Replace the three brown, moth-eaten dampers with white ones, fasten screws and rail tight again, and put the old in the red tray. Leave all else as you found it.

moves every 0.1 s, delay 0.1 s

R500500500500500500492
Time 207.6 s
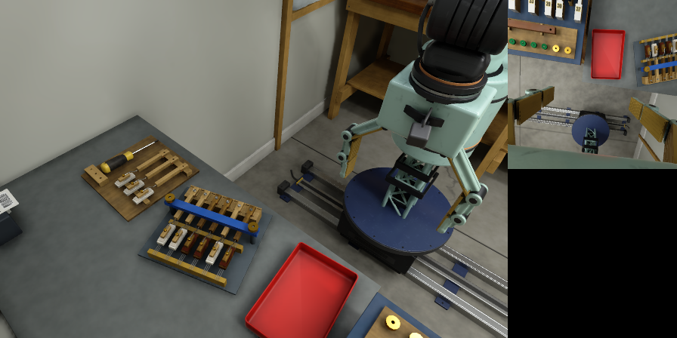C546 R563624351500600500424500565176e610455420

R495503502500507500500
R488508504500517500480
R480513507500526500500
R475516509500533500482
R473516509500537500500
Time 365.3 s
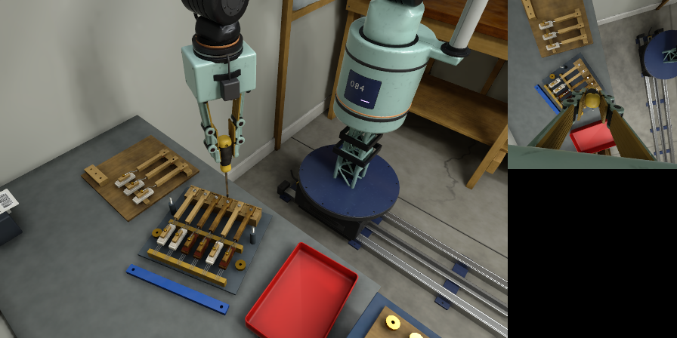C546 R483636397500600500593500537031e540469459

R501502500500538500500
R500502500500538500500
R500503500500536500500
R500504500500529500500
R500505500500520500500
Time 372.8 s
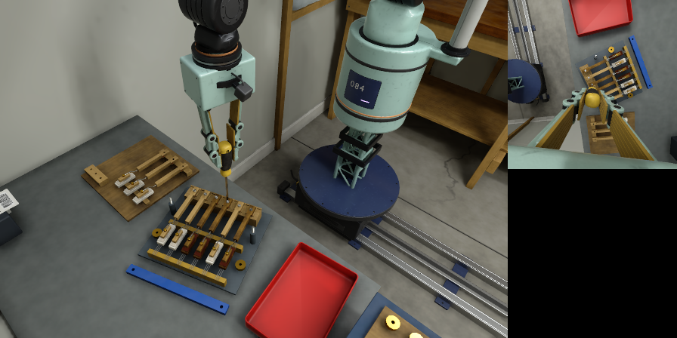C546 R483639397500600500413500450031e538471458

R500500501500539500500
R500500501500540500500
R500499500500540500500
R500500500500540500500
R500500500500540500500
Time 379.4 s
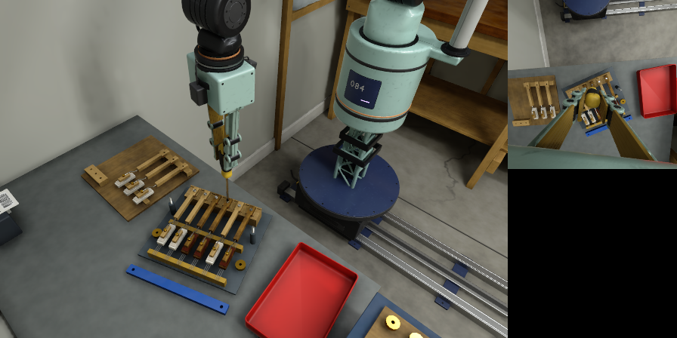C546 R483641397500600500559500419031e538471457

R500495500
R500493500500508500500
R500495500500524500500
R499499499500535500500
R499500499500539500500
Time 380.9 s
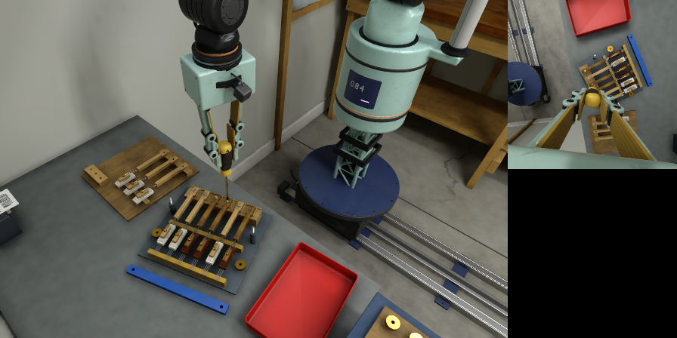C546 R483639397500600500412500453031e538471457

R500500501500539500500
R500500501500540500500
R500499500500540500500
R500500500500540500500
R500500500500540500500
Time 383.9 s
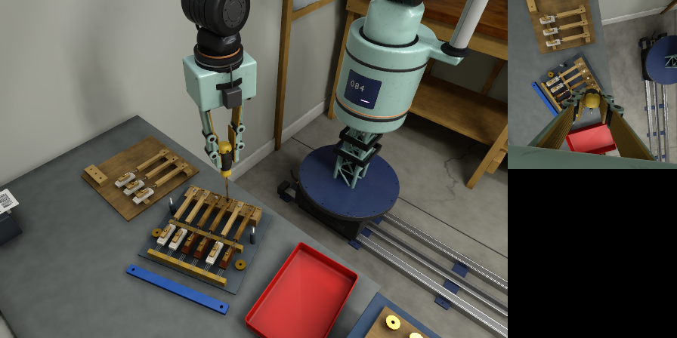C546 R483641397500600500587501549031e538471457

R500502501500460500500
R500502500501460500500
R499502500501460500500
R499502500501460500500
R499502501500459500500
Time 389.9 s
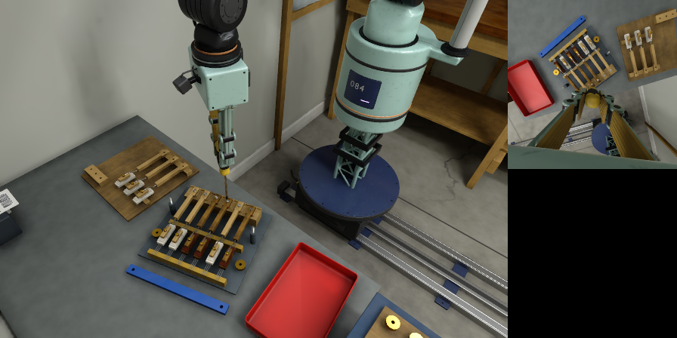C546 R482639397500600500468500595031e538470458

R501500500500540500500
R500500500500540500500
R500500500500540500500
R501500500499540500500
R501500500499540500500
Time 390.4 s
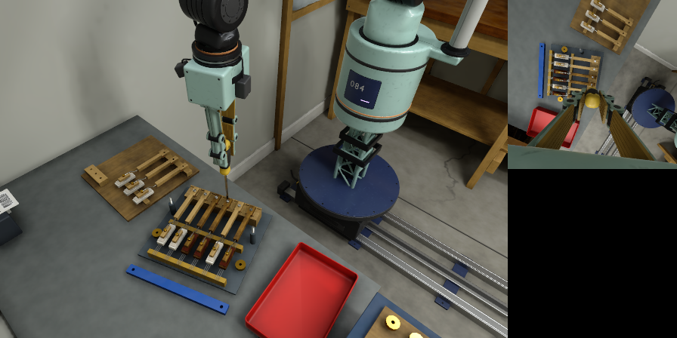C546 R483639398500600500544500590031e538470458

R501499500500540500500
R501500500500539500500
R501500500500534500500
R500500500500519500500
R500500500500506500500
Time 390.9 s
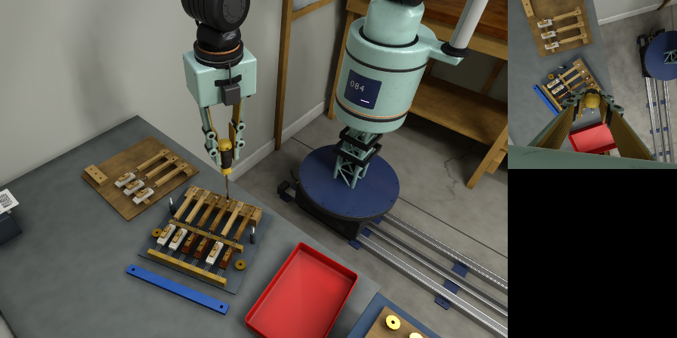C546 R483639398500600500591500541031e539470458

hold
R500499500
hold
hold
R500501500
R499502499500501499500
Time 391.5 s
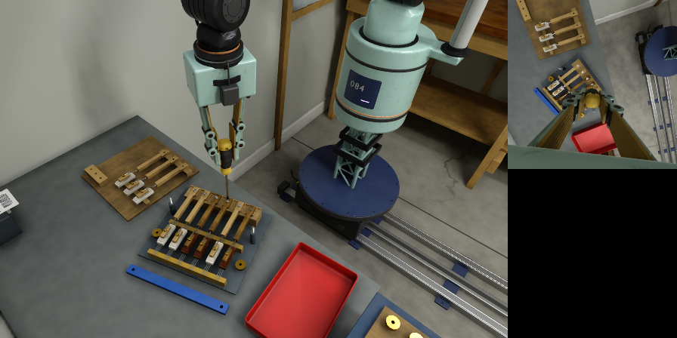C546 R483639398500600500592500539031e539470458

R499504499
R499506499500499500500
R500505500500487500500
R501503500500471500500
R500502500500462500500
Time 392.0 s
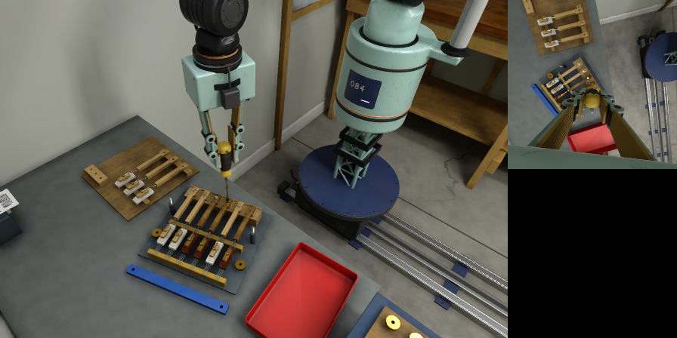C546 R483641397500600500586500552031e538471457

R500502500500460500500
R499502501500460500500
R500502501500460500500
R500502500500460500500
R500502499501459501500
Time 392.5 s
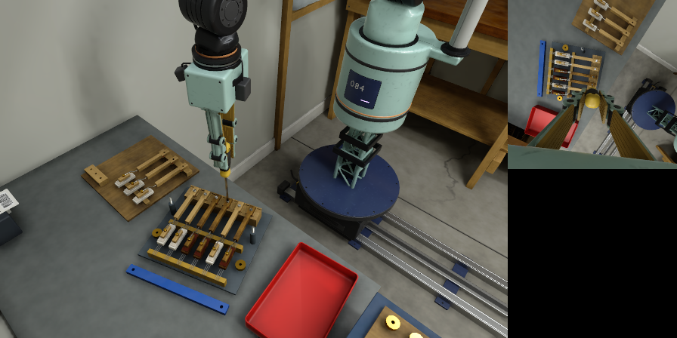C546 R483641397500600499526501597031e537471458

R500502500501460501500
R499502500500460500500
R499502500500460500500
R499502500500459500500
R500502500500459501500
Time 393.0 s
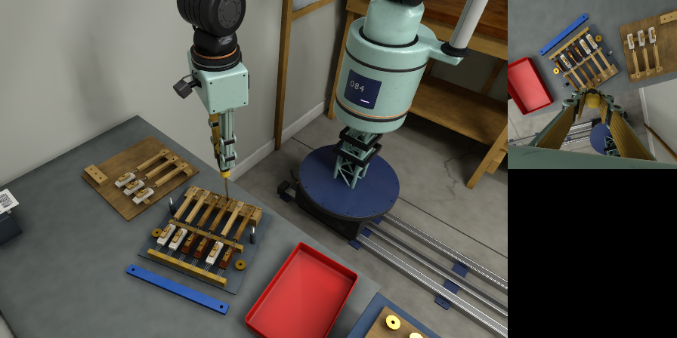C546 R483641397501600500452500587031e537471457

R500502499500459501500
R500502499500460501500
R500502499500460501500
R500502500500460501500
R500502499500460501500
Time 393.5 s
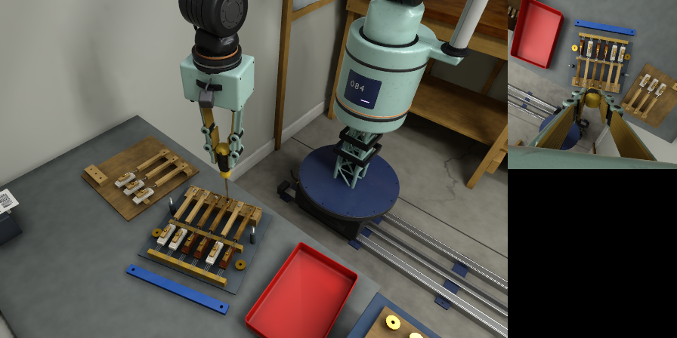C546 R483641397500600500404500528031e538471457

R500502500500460501500
R500502500500460500500
R500502500500459500500
R500502499500459500500
R500502499500460501500
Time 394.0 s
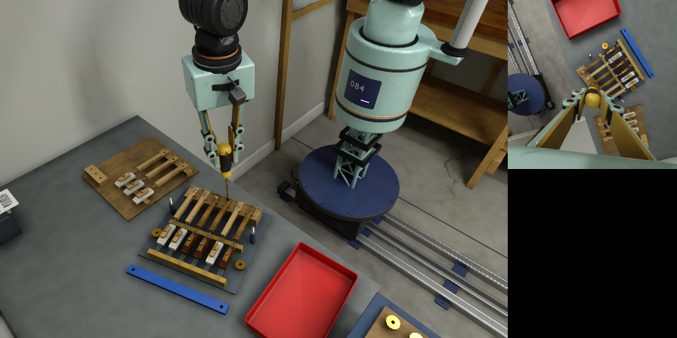C546 R483641397500600500412500453031e538471457

R500502500500460500500
R500502500499460500500
R501502500499459500500
R501502500500460500500
R500502500500460500500
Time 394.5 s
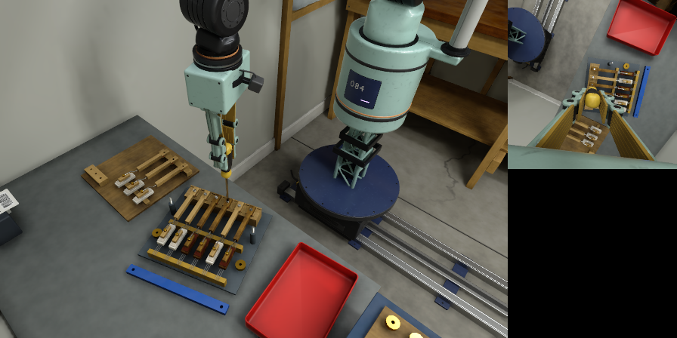C546 R483641397500600500470500405031e538471457

R500502500499460500500
R500502501499460500500
R500502500500460500500
R500502500500461500500
R501502500500473500500
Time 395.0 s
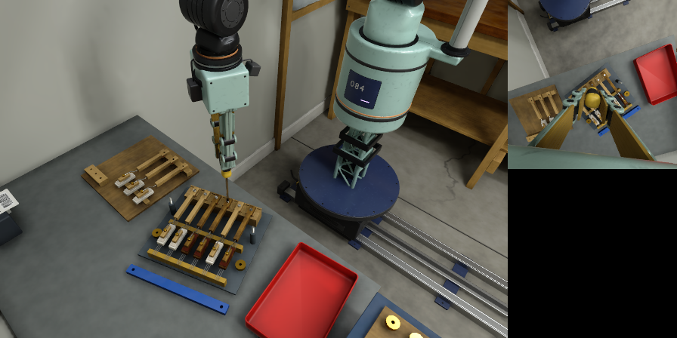C546 R483641397500600500544500410031e538471457

hold
R500502500500498500500
hold
hold
R500498500
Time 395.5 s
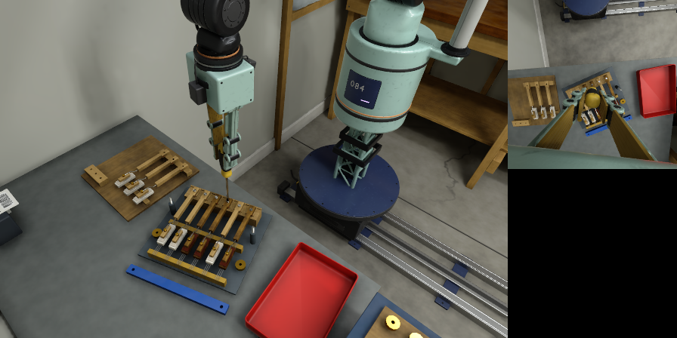C546 R483641397500600500559500419031e538471457

R500494500500501500500
R500493500500514500500
R500496500500530500500
R500499499500538500500
R500500499500540500500
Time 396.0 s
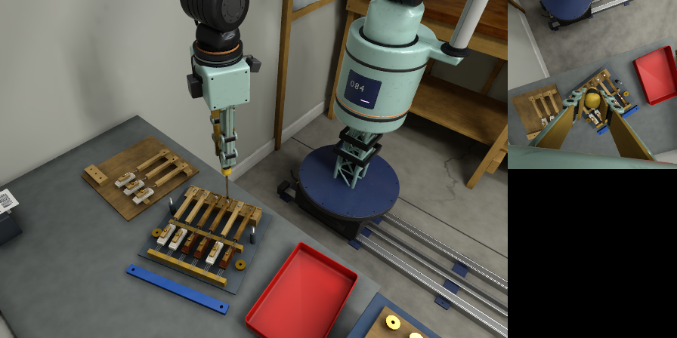C546 R483639397500600500531500405031e539470458

R500500500500540500500
R499500500500539500500
R499500500500539500500
R500500499500539500500
R500500500500540500500
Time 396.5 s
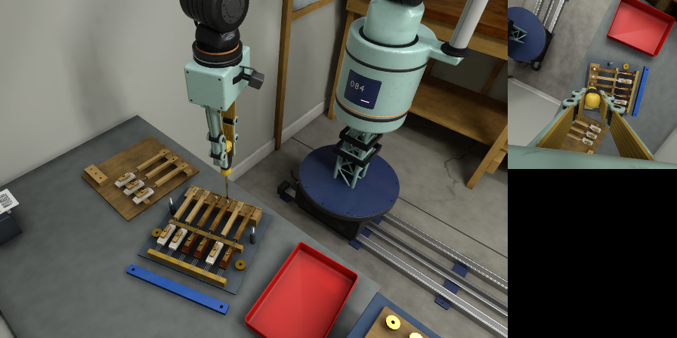C546 R483639397500600500457500410031e539470458

R500499500500540500500
R499500500500539500500
R499500500500539500500
R500500500500540500500
R500499500500540500500
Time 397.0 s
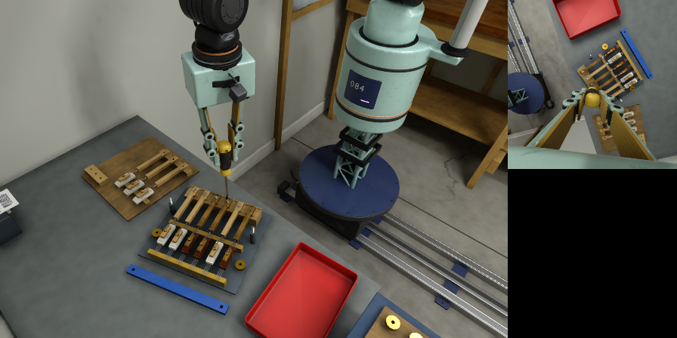C546 R483639397500600500409500459031e539470458

R500499500500540500500
R500500501500540500500
R500500501500539500500
R499500500500539500500
R499500500500540500500
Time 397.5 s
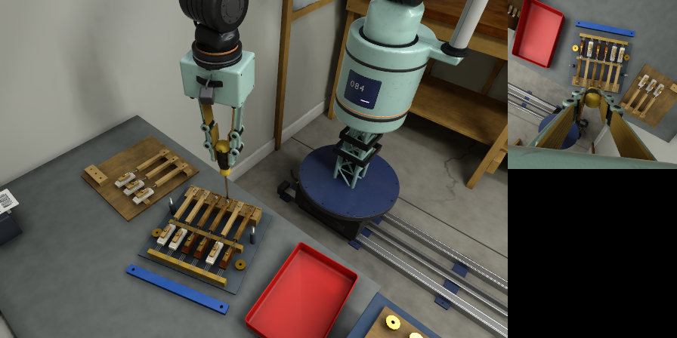C546 R483639397500600500409500541031e539470458

R500500501500540500500
R501499501500540500500
R500499500500540500500
R500500500500539500500
R500500501500539500500
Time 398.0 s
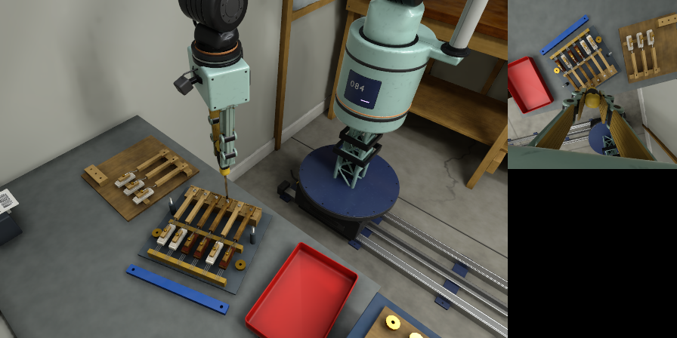C546 R483639397500600500457500590031e538470458

R501500501500540500500
R500500500500540500500
R500500500500539500500
R500500500500540500500
R501499500500540500500
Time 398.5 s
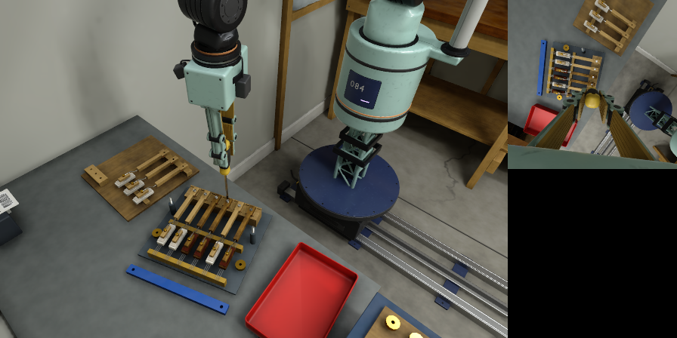C546 R483639397500600501539499592031e538470458

R501500500500540500500
R501500500500540500500
R500500500500538500500
R500499500500524500500
R500499500499508500500
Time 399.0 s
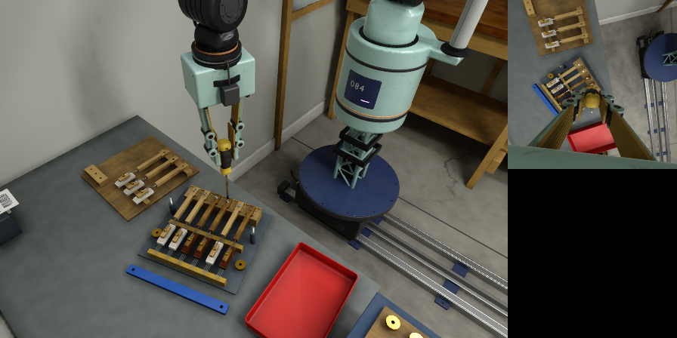C546 R483639397501600500591499542031e538470458

hold
R500500500500500500500
hold
hold
R500501500
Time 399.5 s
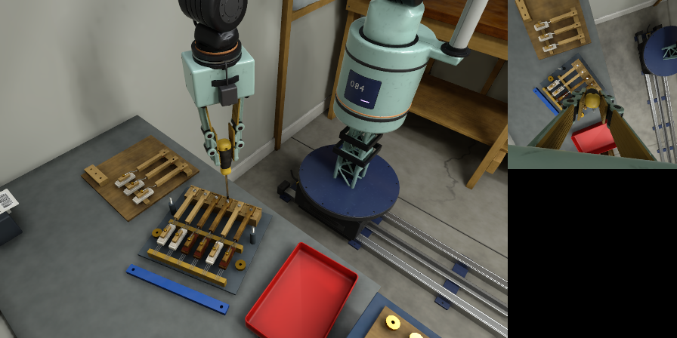C546 R483639397501600500592499539031e538470458

R500503500500501501500
R500505500
R500505500500497500500
R500504500500482500500
R500503501500468500500
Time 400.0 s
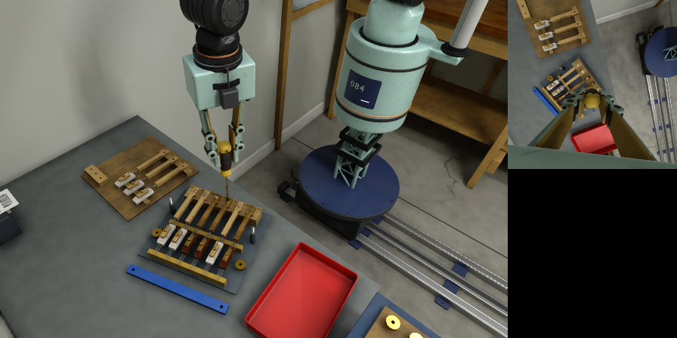C546 R483641397500600500591500541031e538471457

R500502500500461500500
R500502500501460500500
R500502500501460500500
R500502501500460500500
R499502501500459500500
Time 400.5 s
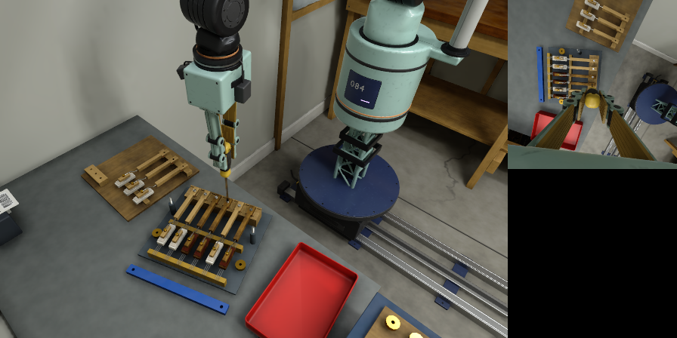C546 R483641397500600500536500593031e538471457

R499502500500460500500
R500502499501460501500
R500502500500460501500
R500502500500460501500
R499502500500460500500
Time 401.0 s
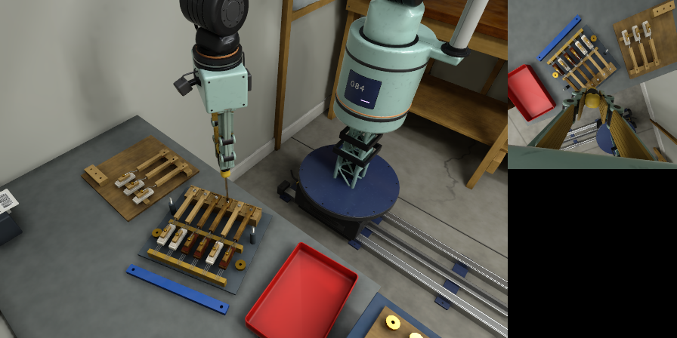C546 R483641397500600500461500592031e538471457

R499502499500460500500
R500502499500459501500
R500502499500459501500
R500501499500460501500
R500501500500460500500
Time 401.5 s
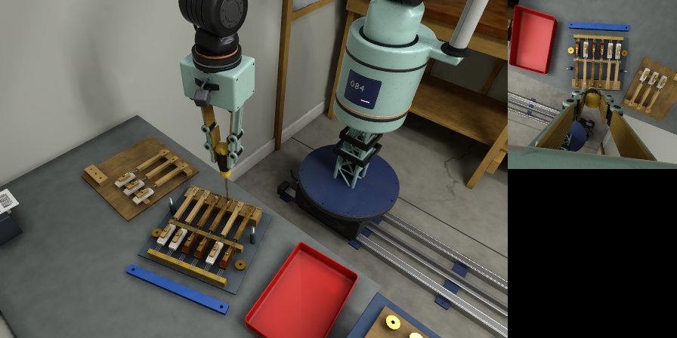C546 R483641397500600500408500538031e538471457

R500501500500460500500
R500502500500460500500
R500502499500460500500
R501502500500460501500
R501501500500460501500
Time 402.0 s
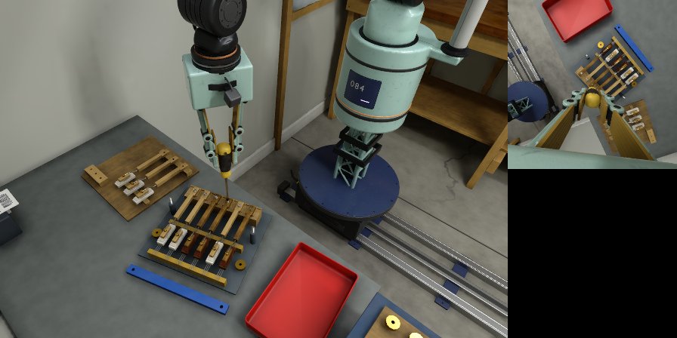C546 R483641397501600500405501470031e537471457

R500501500500460500500
R500502500500460500500
R501502500500460500500
R501502500500461500500
R500502499500460500500
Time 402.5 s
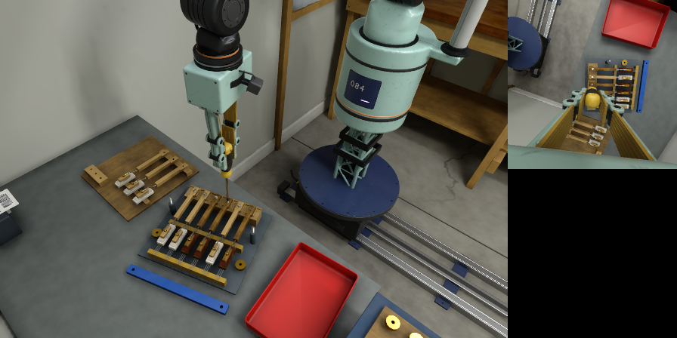C546 R483641397500600500460500408031e538471457

R500502500500460500500
R501501500500460500500
R500502500500460500500
R500502501500460500500
R500502501500465500500
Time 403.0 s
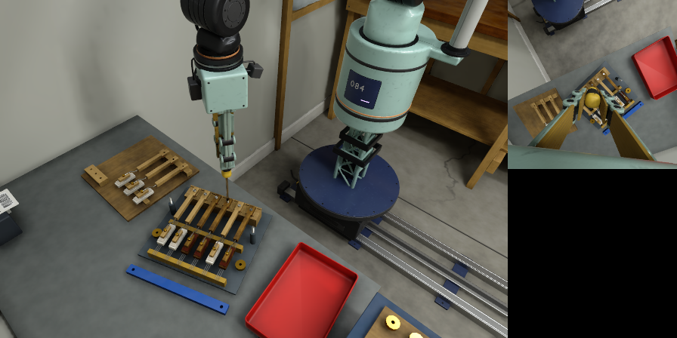C546 R483641397500600500536500407031e538471457

R500502500500479500500
hold
R500502500
hold
R500501500
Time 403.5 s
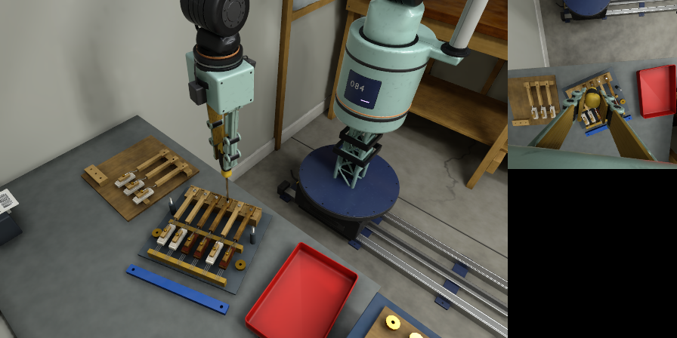C546 R483641397500600500559500419031e538471457

R500497500
R500493500500505500500
R500493500500519500500
R500497499500534500500
R500500499500540499500
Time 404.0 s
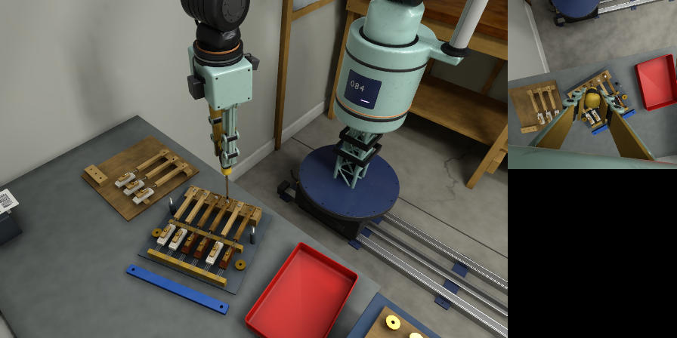C546 R483639397500600500541500409031e539470458

R500500500500540500500
R499500500500540500500
R500500500500540500500
R499500500500539500500
R500500500500539500500
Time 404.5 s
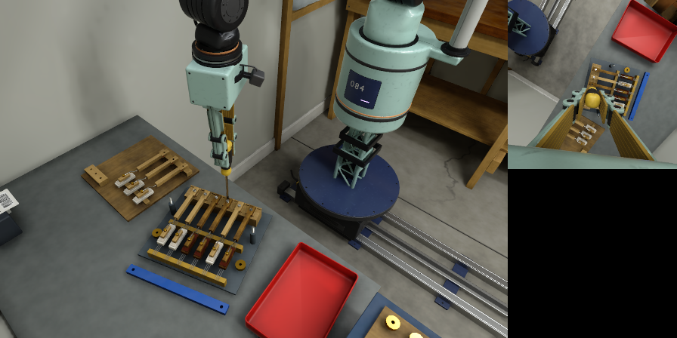C546 R483639397500600500465500406031e539470458

R500499500500540500500
R499499500500540500500
R499500500500540500500
R500500500500540500500
R500500500500540500500
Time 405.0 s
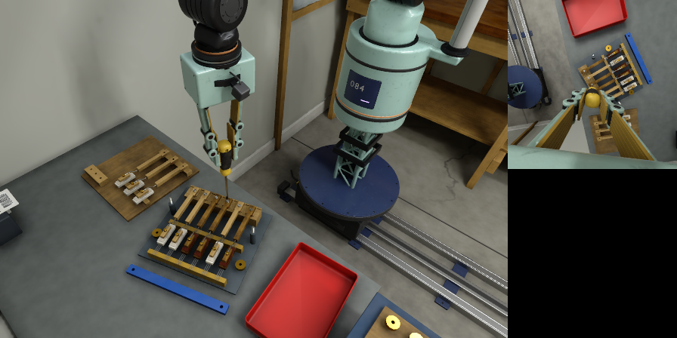C546 R483639397500600500410500457031e538470458

R500500500500540500500
R499500500500540500500
R499499501500540500500
R500500501500540500500
R500500500500540500500
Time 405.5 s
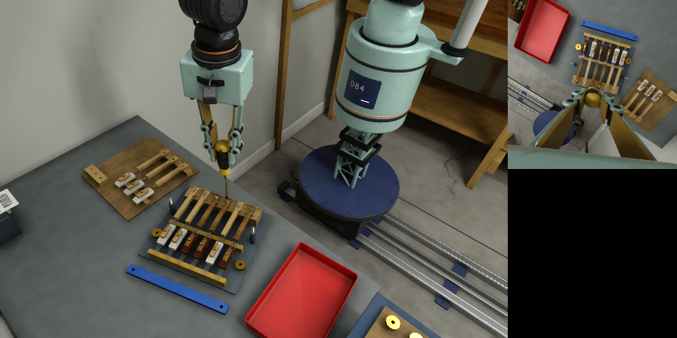C546 R482639397500600500406500533031e538470458

R500500500500540500500
R500499501500540500500
R500500501500540500500
R500500500500531500500
R500500500500514500500
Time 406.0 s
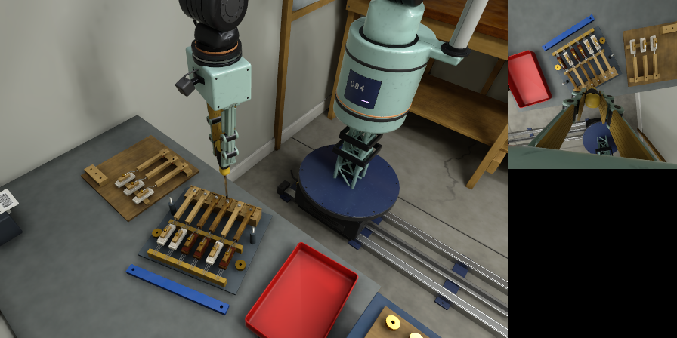C546 R483639397500600500455500589031e538470458

R500499500500503500500
hold
R500500500
R500501500
R500502500
R500504499
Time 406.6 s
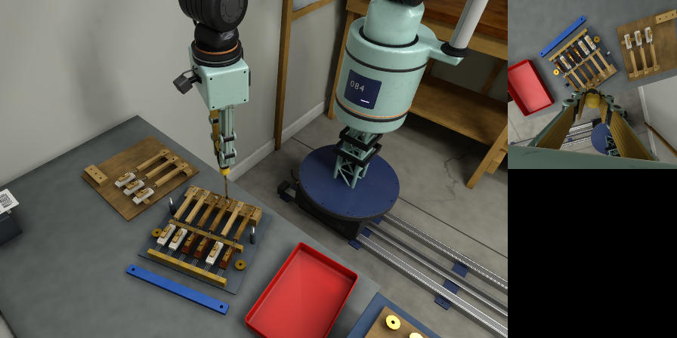C546 R483639397500600500461500592031e538470458

R500506499
R500506500499491500500
R500503500499475500500
R500502500500464500500
R501502499501459500500
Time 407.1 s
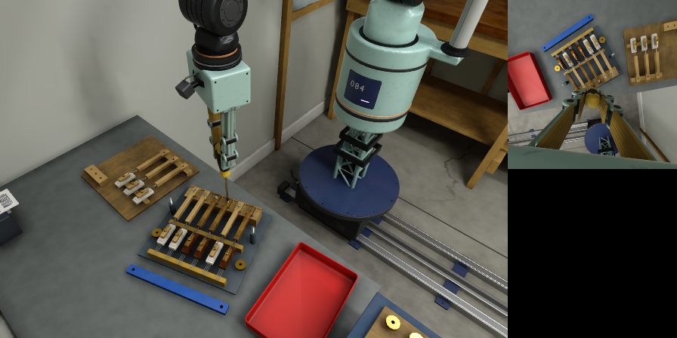C546 R483641397500600499445501584031e537471458

R501502500500459500500
R501502500500459500500
R500502500500460500500
R500502500500460500500
R501502500500459500500
